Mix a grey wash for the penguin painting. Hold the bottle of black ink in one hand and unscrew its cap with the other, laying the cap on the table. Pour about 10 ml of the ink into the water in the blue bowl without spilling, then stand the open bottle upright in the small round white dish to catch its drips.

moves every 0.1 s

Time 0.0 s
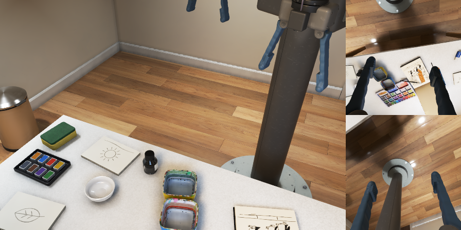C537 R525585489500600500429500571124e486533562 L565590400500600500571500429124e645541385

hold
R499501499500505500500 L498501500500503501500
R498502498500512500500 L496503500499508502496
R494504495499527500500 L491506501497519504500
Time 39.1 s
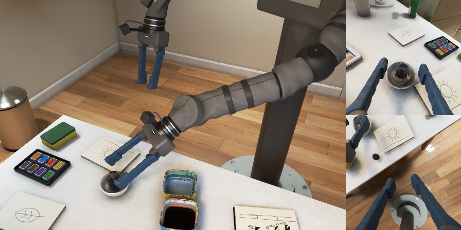C537 R478627454485596475435510575037e486547553 L460651386422550463457500590072e587592423

L541464520500500501513
L547464523
L548465523500501500505
L541471520
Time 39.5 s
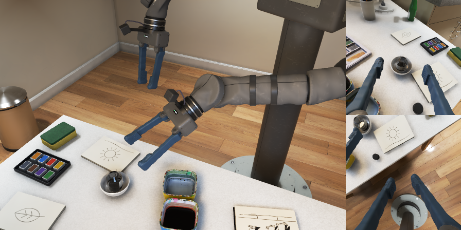C537 R478627454485596475435510575037e486547553 L475640393421549463457500590090e605593407

L531479515
L518488509
hold
hold
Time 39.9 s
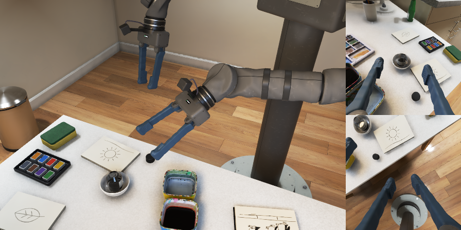C537 R478627454485596475435510575037e486547553 L481635396421550463458500591090e613592402

hold
hold
hold
hold
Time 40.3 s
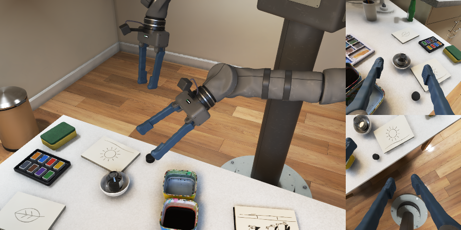C537 R478627454485596475435510575037e486547553 L481635396421550463458500591090e613592402

hold
hold
hold
hold
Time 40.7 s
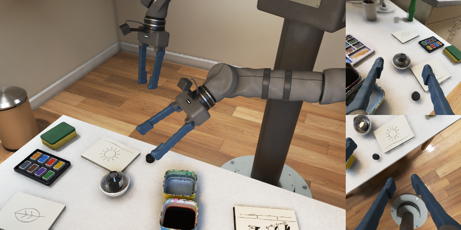C537 R478627454485596475435510575037e486547553 L481635396421550463458500591090e613592402

hold
hold
hold
hold
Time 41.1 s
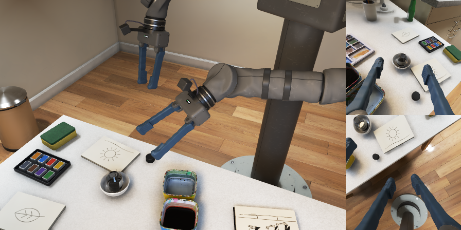C537 R478627454485596475435510575037e486547553 L481635396421550463458500591090e613592402

hold
hold
hold
hold
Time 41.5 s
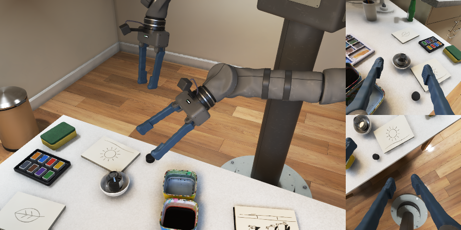C537 R478627454485596475435510575037e486547553 L481635396421550463458500591090e613592402

done
